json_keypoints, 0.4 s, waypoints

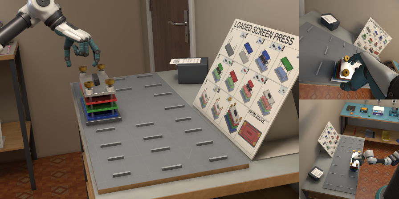R 569 -264 1012, 0 0 -100, 67 -75 0, 70, tips 15 4 125, 23 90 126, 6 89 125, -10 41 66, -21 40 59. Base. Camera -191 -1424 1327, 64 70 -32, 73 -68 -7
{"arm": {"points": [569.9, -264.6, 1132.2, 539.2, -230.7, 1012.3, 599.5, -298.2, 1012.0], "thumb": [15.3, 4.3, 124.7], "index": [23.3, 90.2, 125.6], "middle": [6.4, 89.3, 125.3], "ring": [-9.6, 40.6, 66.0], "little": [-21.4, 39.7, 58.6]}, "base": [0.0, 0.0, 0.000]}

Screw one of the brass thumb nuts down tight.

{"arm": {"points": [584.8, -255.5, 1144.6, 543.8, -236.8, 1024.5, 626.3, -274.4, 1024.7], "thumb": [15.4, 4.4, 124.8], "index": [23.8, 90.0, 125.0], "middle": [6.3, 89.5, 125.3], "ring": [-9.6, 39.9, 66.2], "little": [-21.3, 38.7, 59.4]}}
